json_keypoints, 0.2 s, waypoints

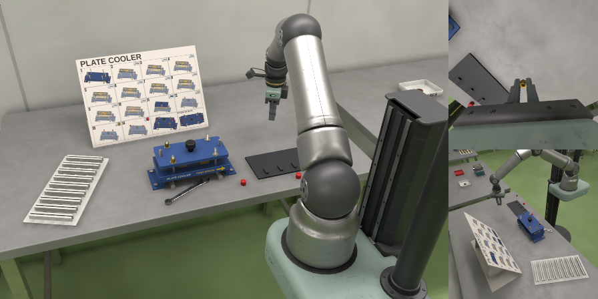R -128 -622 95, -1 0 -100, -52 -86 0, 12. Camera 461 558 856, -27 -77 -57, -95 32 2
{"arm": {"points": [-127.3, -621.3, 214.8, -119.6, -607.8, 94.7, -136.2, -635.3, 94.9]}}

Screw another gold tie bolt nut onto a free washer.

{"arm": {"points": [-80.3, -609.0, 232.4, -79.9, -598.4, 112.4, -81.9, -618.7, 112.4]}}
